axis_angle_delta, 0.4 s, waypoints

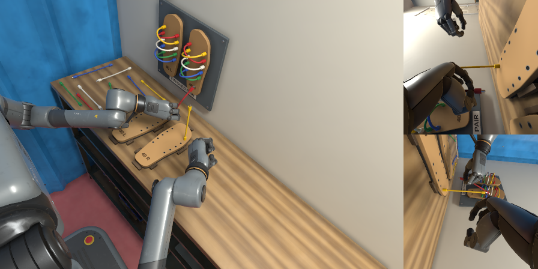R 580 -142 136, 87 -2 -49, 19 93 30, 8, tips 17 29 107, 25 64 109, 6 44 75, -13 40 67. L 609 88 108, 85 8 -52, -27 91 -30, 0, tips 19 -38 108, 24 -51 109, 6 -45 63, -14 -43 56. Base. Camera 166 -424 779, 51 42 -75, 75 -64 15

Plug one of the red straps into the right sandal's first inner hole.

right position: 0.0 0.0 0.1; rotation: -0.29 -0.82 0.50 0.1; gripper: 0.8; thumb: 0.0 0.0 0.0; index: 0.0 0.0 0.0; middle: 0.0 0.0 0.0; ring: 0.0 0.0 0.0
left position: 0.3 -0.4 -0.2; rotation: 0.22 -0.89 -0.41 1.2; thumb: 0.1 -1.5 -0.9; index: -0.1 1.4 -1.0; middle: 0.0 -0.1 -0.2; ring: 0.0 -0.1 -0.2
base: 0.0 0.0 0.0
